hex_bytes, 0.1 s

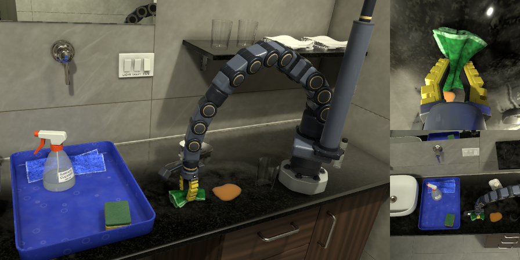R 37 619 878, 0 100 0, -55 0 84, 11. Camera 1462, 4 42 91, 100 -10 0

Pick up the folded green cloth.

7E27ED7FE7F87E77FFE60
